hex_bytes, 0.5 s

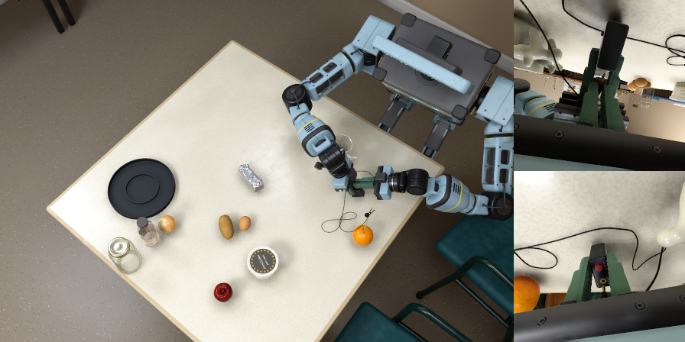R 301 1634 843, 44 89 -11, 24 0 97, 21. L 314 1588 840, -86 46 23, -25 1 -97, 6. Base. Camera 1680, -2 87 49, 100 3 0

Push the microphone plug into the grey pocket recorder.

800800800800800800FFF8668018067FA7DA80EFEE800800800
